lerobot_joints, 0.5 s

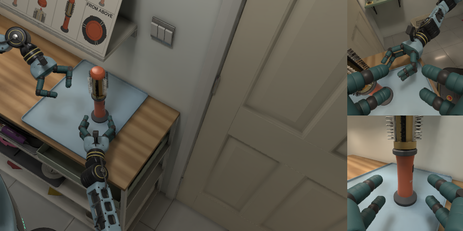R joints 47 12 -76 98 -4 -21 143, 464 221 95, 47 88 -10, 88 -48 1, 64, tips 18 -40 131, 19 40 131, -19 40 130, -19 -39 131. L joints 98 106 -86 118 -36 70 -165, 385 296 220, 29 -81 -51, -96 -22 -18, 39, tips 19 28 112, 19 -28 112, -19 -28 112, -19 28 112. Torso joints 590. Base. Camera 178 -460 1213, 40 42 -81, 84 -53 13
{"right_j1.pos": 47.1, "right_j2.pos": 12.1, "right_j3.pos": -76.5, "right_j4.pos": 98.1, "right_j5.pos": -4.5, "right_j6.pos": -20.7, "right_j7.pos": 142.6, "right_grip.pos": 57, "right_thumb_x.pos": 18.3, "right_thumb_y.pos": -39.9, "right_thumb_z.pos": 130.5, "right_index_x.pos": 18.6, "right_index_y.pos": 40.2, "right_index_z.pos": 130.7, "right_middle_x.pos": -18.6, "right_middle_y.pos": 40.2, "right_middle_z.pos": 130.5, "right_ring_x.pos": -18.6, "right_ring_y.pos": -39.4, "right_ring_z.pos": 130.7, "left_j1.pos": 98.3, "left_j2.pos": 105.9, "left_j3.pos": -86.4, "left_j4.pos": 117.8, "left_j5.pos": -35.6, "left_j6.pos": 70.0, "left_j7.pos": -165.0, "left_grip.pos": 35, "left_thumb_x.pos": 18.8, "left_thumb_y.pos": 27.8, "left_thumb_z.pos": 112.0, "left_index_x.pos": 18.6, "left_index_y.pos": -27.7, "left_index_z.pos": 112.0, "left_middle_x.pos": -18.6, "left_middle_y.pos": -28.0, "left_middle_z.pos": 112.2, "left_ring_x.pos": -18.6, "left_ring_y.pos": 27.6, "left_ring_z.pos": 111.9, "t1.pos": 590.1, "forward.pos": 0.0, "left.pos": 0.0, "turn_left.pos": 0.0}

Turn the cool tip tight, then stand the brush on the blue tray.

{"done": true}
